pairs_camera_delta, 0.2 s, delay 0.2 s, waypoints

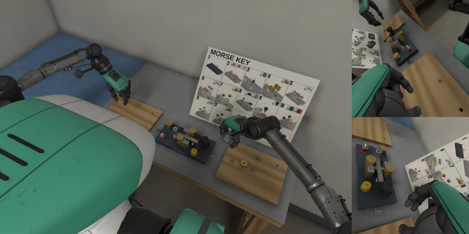R 187 81 890, 0 64 77, -36 -72 60, 33, tips 15 23 124, 23 71 125, 6 71 125, -10 40 66, -21 39 59. L -229 -67 1041, -1 64 77, -87 -39 31, 15, tips 15 -25 124, 15 -68 126, 6 -43 74, -10 -40 66, -21 -39 59. Base. Camera 849, 1 -64 -77

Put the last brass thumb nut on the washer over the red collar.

R: position x=+46 y=+41 z=+0 rotation rx=+0.0 ry=+3.9 rz=+4.6 grip=+1 thumb thumb_x=+1 thumb_y=-1 thumb_z=+0 index index_x=+0 index_y=+0 index_z=+0 middle middle_x=+0 middle_y=+0 middle_z=+0 ring ring_x=+0 ring_y=+0 ring_z=+0 little little_x=+0 little_y=+0 little_z=+0 | L: position x=+1 y=+0 z=-1 rotation rx=-0.3 ry=-0.2 rz=-0.5 grip=-1 thumb thumb_x=+0 thumb_y=+0 thumb_z=+0 index index_x=+1 index_y=+1 index_z=+0 middle middle_x=+0 middle_y=+0 middle_z=-1 ring ring_x=+0 ring_y=+0 ring_z=-1 little little_x=+0 little_y=+0 little_z=+0
